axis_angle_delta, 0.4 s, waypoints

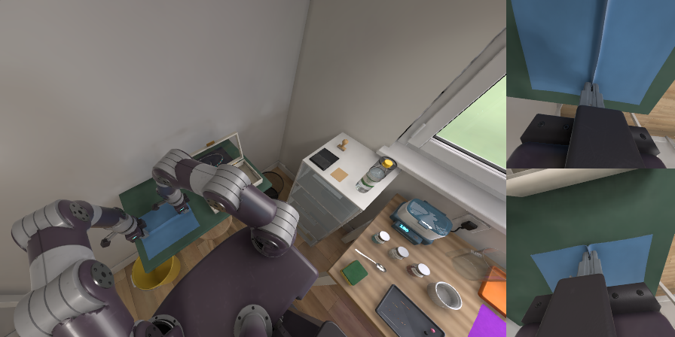R 476 -20 18, 0 0 -100, -100 9 0, 2. L 496 181 18, -1 0 -100, -100 10 1, 2. Base. Camera -2 -49 843, 43 -40 -81, -68 -74 0

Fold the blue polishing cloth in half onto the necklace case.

right position: 0.0 -0.8 7.6; rotation: -0.18 -0.72 -0.67 0.8; gripper: 0.3
left position: -0.1 -0.8 7.5; rotation: -0.62 -0.79 0.03 0.8; gripper: 0.3
base: 0.0 0.0 0.0
